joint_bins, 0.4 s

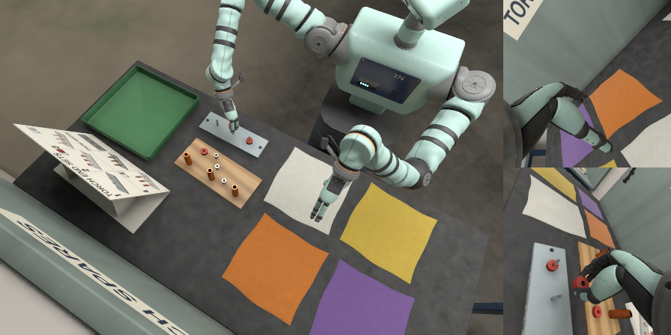R joints 20 115 -45 116 152 -31 -55, 363 -413 108, 0 0 -100, 71 71 0, 20, tips 12 22 104, 18 54 106, 3 55 105. L joints 76 6 -24 85 76 -146 104, 551 -19 267, 0 0 -100, -100 0 0, 81, tips 13 10 103, 18 -89 104, 3 -89 105. Torso joints 280. Base. Camera 874 -79 1028, -38 -19 -91, -47 88 2

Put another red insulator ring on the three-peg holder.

131 139 112 133 155 133 95 17 128 128 128 128 128 128 128 128 128 128 128 128 128 128 128 128 255 128 128 128 128 128 128 128 128 128 128 128 128 128
